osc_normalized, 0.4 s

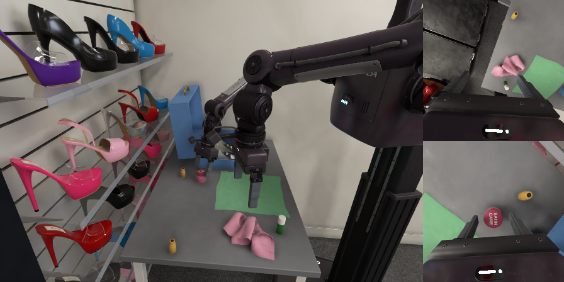R 569 -295 54, 22 13 -97, 50 -87 0, 70. L 526 153 275, 0 0 -100, 0 -100 0, 110. Base. Camera 706 627 629, -17 -89 -42, -98 18 2

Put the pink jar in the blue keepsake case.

[-0.003, 0.000, -0.051, 0.000, 0.000, 0.000, -0.28, -0.002, 0.000, 0.001, 0.000, 0.000, 0.000, -1.00, 0.000, 0.000, 0.000]
